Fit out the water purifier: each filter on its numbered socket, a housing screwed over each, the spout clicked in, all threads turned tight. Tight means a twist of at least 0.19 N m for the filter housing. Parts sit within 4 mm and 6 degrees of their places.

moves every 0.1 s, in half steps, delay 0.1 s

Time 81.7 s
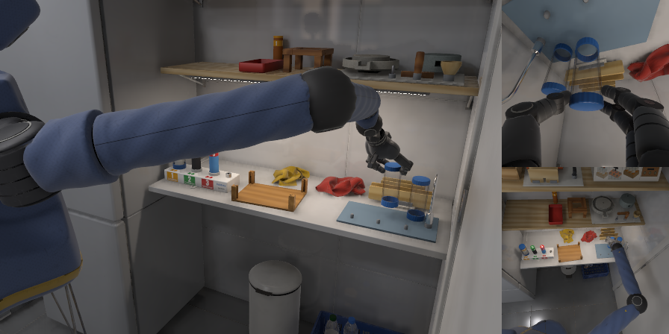C520 R622615570553571547433500575048t500465676i515537678m485534677e530530432

R442462518500498500500
R421448528500496500500
R411448532498496500500
R408450536498494500500
R408454536500492500500e491472509
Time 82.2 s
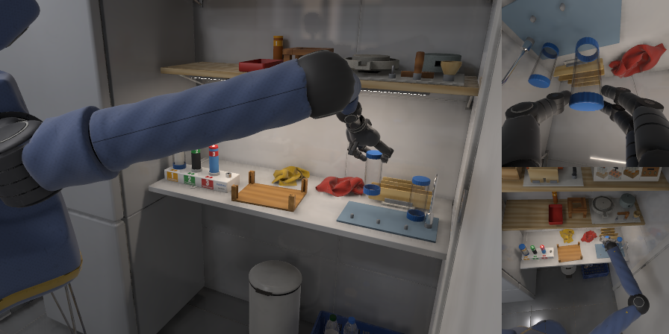C520 R602604577551571549431500572048t500465676i515537678m485534677e528521431

R406456536500490502500e491472511
R404458537500490502500e492474513
R404460537498488500500
R402464539498486500500
R402464539500486502500
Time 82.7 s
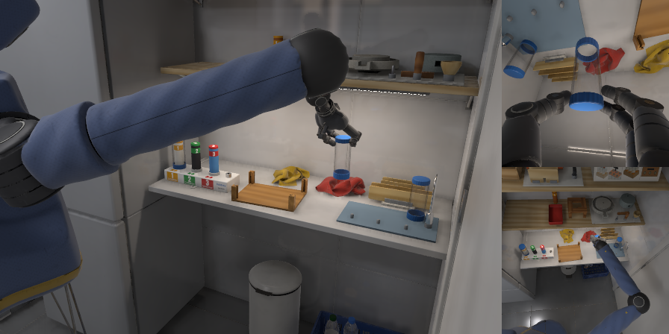C520 R576593588546571554424500565048t500465676i515537678m485534677e525513434

R404468537500486502500e492482517
R402470539500484500500e491478521
R400470541500484500500e491482523
R400472541500484502500e493488525
R400474541498482502500e493490527
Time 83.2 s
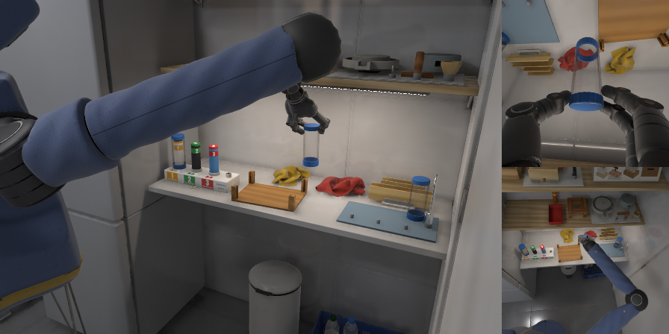C520 R549586599537571560415499553048t500465676i515537678m485534677e522507439

R402476541498482502500e492488529
R400476541500482502500e492492529
R401478543500482500500e490490532
R401480543500482500500e488490536
R401480543500480502500e489492540
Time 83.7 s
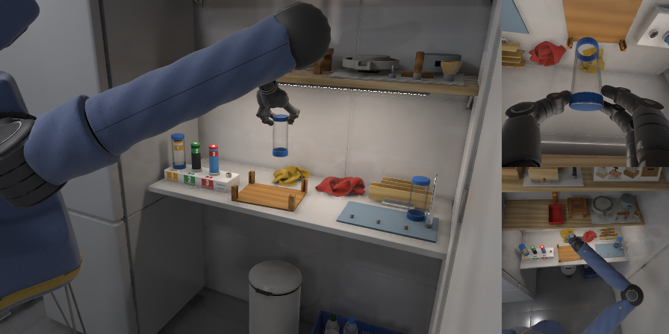C520 R523581611526572565408499539048t500465676i515537678m485534677e519502448

R401482545500480502500e491496539
R401486545500480500500e489496542
R401488545500480500500e488498544
R401486545500482502500e486498546
R401488545500482502500e486500548
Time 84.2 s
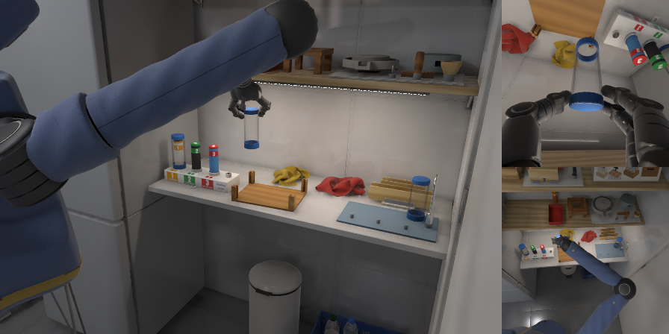C520 R495577623513572568402498521048t500465676i515537678m485534677e514499461

R403492547500480500500e484502550
R402492551500480500500e481502555
R406494550500482502500e481504557
R404496551500482502500e479506559
R404498553500482500500e476508562
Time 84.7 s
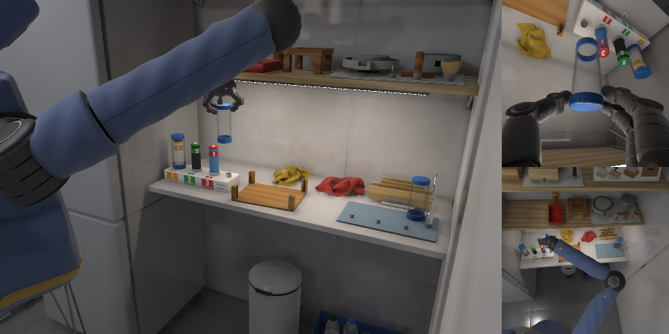C520 R469576637501572569400497504048t500465676i515537678m485534677e508497477

R404500555502484500500e472510564
R410504554502486502500e470510564
R414508553500488502500
R431508545500492500500
R450506533
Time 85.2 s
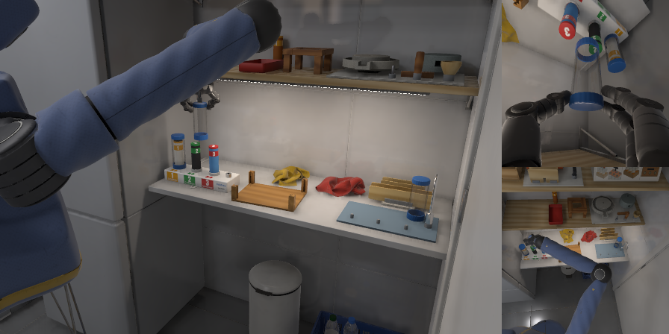C520 R446578652492572569400497492048t500465676i515537678m485534677e499499494

R474500515
hold
hold
hold
hold
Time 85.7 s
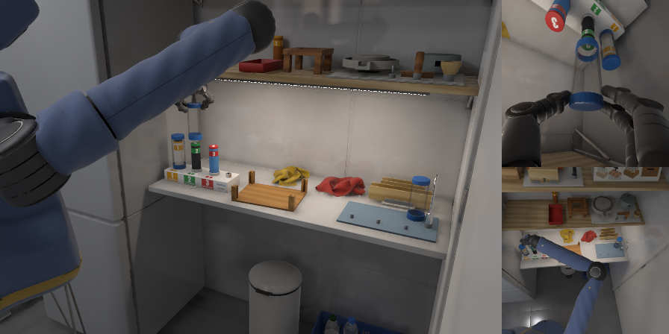C520 R443579654492572569400497492048t500465676i515537678m485534677e497499497

hold
R496500501
R496502501
hold
R498498500
hold
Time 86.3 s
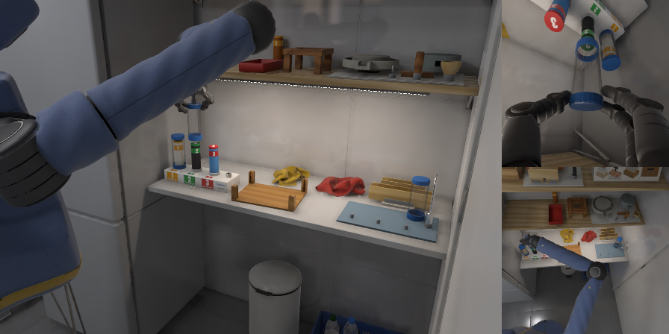C520 R443579654492572569400497492048t500465676i515537678m485534677e497500497

hold
R495518505500496500500
R495538507500490500500e511528509
R497552504500484500500e517538506
R498554502500478500500e522546501
R500558500500476500500e522550501
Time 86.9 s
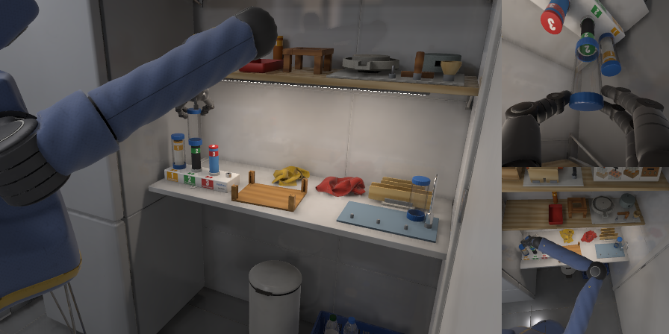C520 R442588655486572568402497482048t500465676i515537678m485534677e500507498

R498556500502476500500e521550503
R498556500502476500500t500534488e519548504
R498556500500478500500
R498546500500482500500
R498538500500490500500
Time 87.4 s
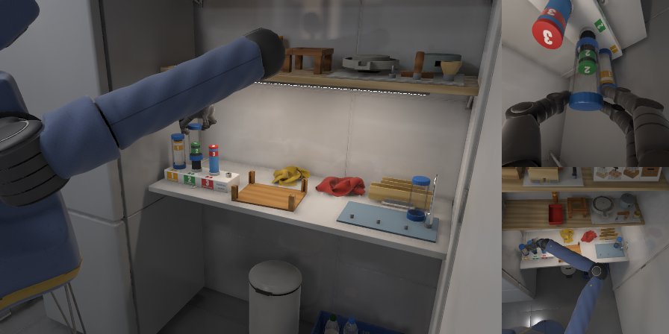C520 R442604655471572564408497461048t500465676i515536678m485534677e505518499

R498530500
R494522501500504500500t500533488i500469490m500473492
R494512501500516500500
R494506499500524500500
R494504499500528500500e493498509
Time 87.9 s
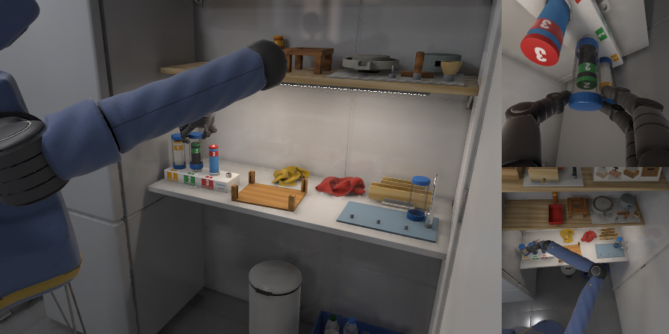C520 R442611655474572565406497466048t500465676i515536678m485534677e505521500

R494504499500530500500
R496502499500528500500
R496502499500528500500
R494502501500528500500
R494500501500528500500e477490527
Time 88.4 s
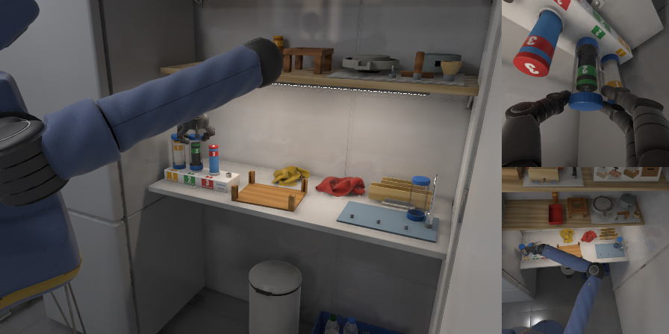C520 R442613655492571570400496492048t500465676i515536678m485534677e502520505

R494500501498528500500
R496500502498530500500
R496500502500528500500
R496500502500526500500
R496500502500518500500t500532489i500470490m500474492
